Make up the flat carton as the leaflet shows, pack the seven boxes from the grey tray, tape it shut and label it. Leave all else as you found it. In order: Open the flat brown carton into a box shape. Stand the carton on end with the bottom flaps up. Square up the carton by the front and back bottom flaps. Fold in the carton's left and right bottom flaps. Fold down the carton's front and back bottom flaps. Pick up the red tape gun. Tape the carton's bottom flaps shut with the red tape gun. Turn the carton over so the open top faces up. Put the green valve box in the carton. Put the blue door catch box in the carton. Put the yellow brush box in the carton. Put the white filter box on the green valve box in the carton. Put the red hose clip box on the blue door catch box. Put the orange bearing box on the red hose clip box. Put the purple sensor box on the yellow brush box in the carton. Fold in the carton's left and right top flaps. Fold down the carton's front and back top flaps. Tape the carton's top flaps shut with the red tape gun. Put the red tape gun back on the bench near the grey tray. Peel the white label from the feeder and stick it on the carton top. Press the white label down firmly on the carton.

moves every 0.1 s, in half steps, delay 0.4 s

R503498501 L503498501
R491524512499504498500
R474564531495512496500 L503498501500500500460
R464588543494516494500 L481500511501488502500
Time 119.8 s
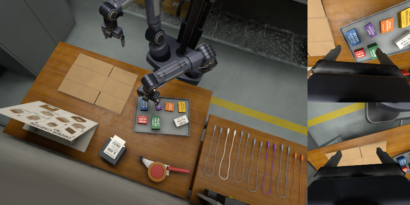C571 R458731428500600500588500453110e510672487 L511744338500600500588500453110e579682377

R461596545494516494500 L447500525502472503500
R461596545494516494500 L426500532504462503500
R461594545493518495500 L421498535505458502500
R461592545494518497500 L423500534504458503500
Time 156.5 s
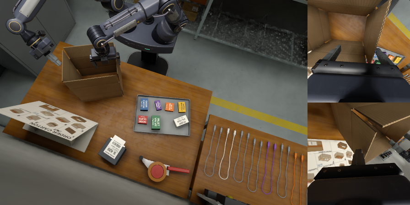C571 R395709372558571460581450530000e406640454 L455708373499600503598500519110e522636411

R537558509 L458538491
R525554507 L464546493
R516544505 L471550493
R509532504 L481552495
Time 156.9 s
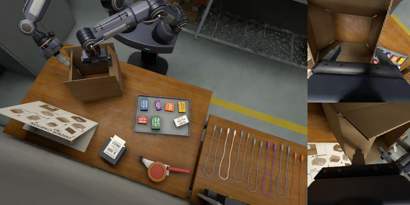C571 R405713374558571459581450530000e409637457 L444710371500600504598499519110e511643408

R506526503 L489552497
R504518503 L495546498
L500536500
L503520501
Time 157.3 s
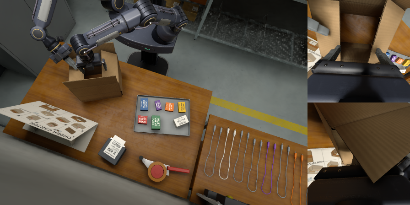C571 R411723375559570459581450530000e408638456 L436719369500600504598499519110e503651406

hold
L503504501
hold
R501496502
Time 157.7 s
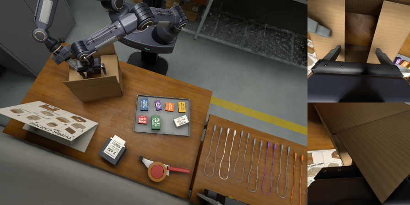C571 R411726375558571460581450530000e407639455 L434729369500600503598500519110e501655405

R486458508
R471412514497504499500
R463390521499506498500
R468392525503508496540
R484406541511520487540
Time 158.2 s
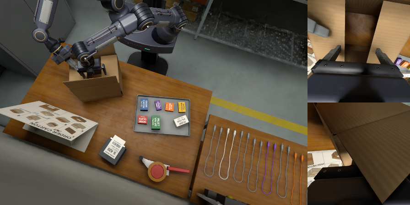C571 R410723376558571461581450530000e408638456 L434729369500600503598500519110e501655405

R501422564518536479540
R525462582522542474540
R544500590522542474540
R552518592524544473540
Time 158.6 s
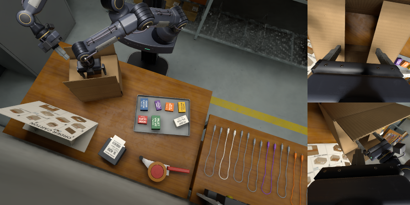C571 R403701381558570458581445521005e413631466 L434729369499600503598500519110e501655405

R554520596526548472540
R553522594526546472539
R554526589524544473500
R564544569524546473500
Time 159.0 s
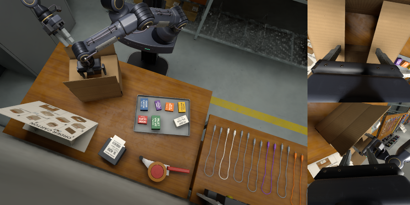C571 R411698400556566450569430484062e423625484 L434729369499600503598500519110e501655405

R572560542524546473500
R571574504524544473500
R562574472522538474500
R543546453514524483500
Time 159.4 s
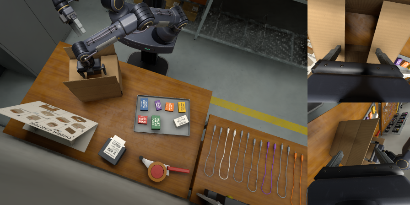C571 R420703417551565444546424454101e434623498 L434729369499600503598500519110e501655405

R524512445
R514502444
R512508447
R512520447
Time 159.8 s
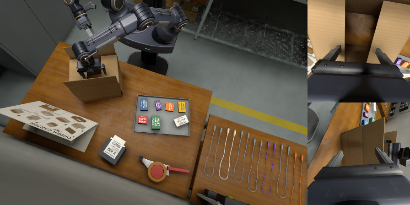C571 R435719415546565439512428432101e433623498 L434729369499600503598500519110e501655405

R510532448
R509542456
R508548466
R506550474
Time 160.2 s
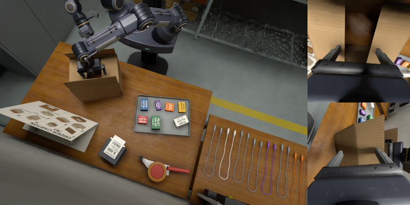C571 R437720404545565439511427432101e428624491 L434729368499600503598500519110e501655405

R505552481 L502496503500504500500
R503546489 L501466497497514502500
R504536495 L498434492491528508460
R502522499 L500426491485544513460
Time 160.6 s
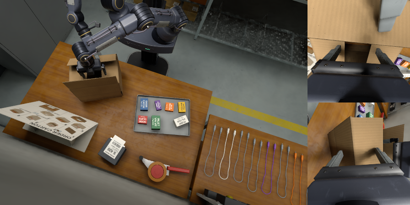C571 R439728395546564438512427433102e420626478 L434729368499600503598500519110e501655405

L502432492479554516460
R502508503 L502438492478558514500
L503438489478558514500
R502508503505500502500 L509442488478558517468
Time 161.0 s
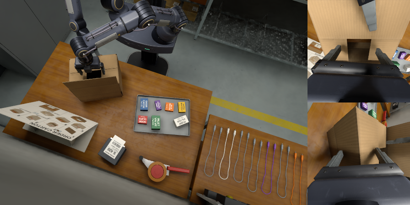C571 R439736393546564438511427433102e414630469 L433720367496600498600504504110e502653406

L521446488478558517500
L533456486477558515500
L541466484477558515500
L548476482479558516500
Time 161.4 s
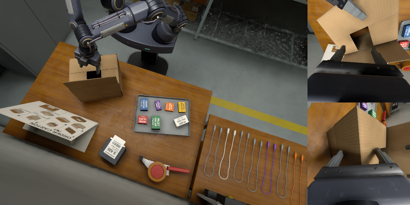C571 R439736393546564438511426433102e413631468 L433707365481597487591513460074e512643408

L551484485479558516500
L559492483477560515500
L562502484478556514500
L557534484484542512500e573518470
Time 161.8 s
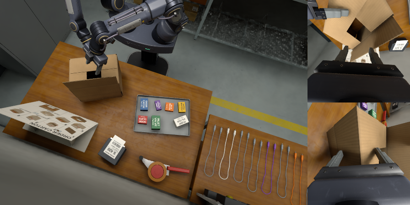C571 R439736393546564438511427433102e413631468 L442698361460590483558511420064e534635407

L545558491491526508500
L521542520497512502500
L501514550
R502508503 L492508559500500500500
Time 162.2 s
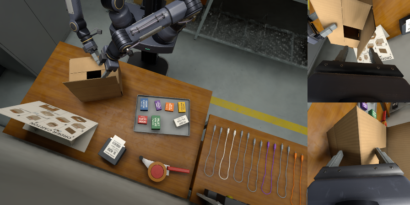C571 R439736393545564438511427433102e413631468 L453698358446583488525502403064e549634404

L492518555
L493534552
L494544551
L496552541
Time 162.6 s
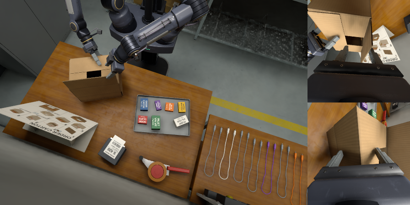C571 R439736393545564438511427433102e413631468 L456706363443582490517499401064e556635402

R503508501505500502508 L497558531
L498558524
L498554522
L501544513
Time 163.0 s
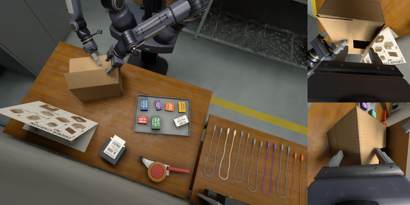C571 R439736393545564438511427433102e413631468 L454712373443581489517499401064e555633406

L501534506
L502522503
hold
hold
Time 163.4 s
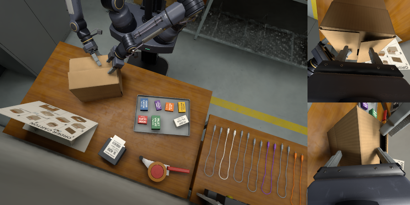C571 R439737393545564438511427432110e413631468 L453723378443581489517499401064e551634405

R494488515
R485470531
R474446547500498500500
R466434554 L502504503
